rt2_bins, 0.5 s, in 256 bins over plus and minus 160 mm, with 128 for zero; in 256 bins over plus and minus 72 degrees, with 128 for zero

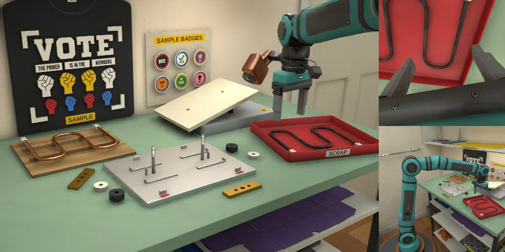R 676 -247 83, 0 0 -100, -6 100 0, 89. Camera -69 590 432, 78 -53 -34, -56 -83 2

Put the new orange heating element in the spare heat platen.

0 161 200 129 128 128 181 49
